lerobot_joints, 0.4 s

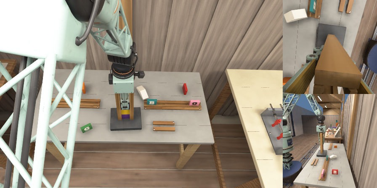R joints 13 43 108 0 29 -105, 756 -162 183, 0 0 -100, -100 -4 0, 27. Torso joints 155. Base. Camera 232 -202 1017, 57 -4 -82, -2 -100 4
{"j1.pos": 12.6, "j2.pos": 42.8, "j3.pos": 108.1, "j4.pos": 0.1, "j5.pos": 29.0, "j6.pos": -104.8, "grip.pos": 16, "t1.pos": 155.0, "forward.pos": 0.0, "left.pos": 0.0, "turn_left.pos": 0.0}

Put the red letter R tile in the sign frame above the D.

{"j1.pos": 12.6, "j2.pos": 42.7, "j3.pos": 108.1, "j4.pos": 0.1, "j5.pos": 29.0, "j6.pos": -104.7, "grip.pos": 26, "t1.pos": 155.0, "forward.pos": 0.0, "left.pos": 0.0, "turn_left.pos": 0.0}
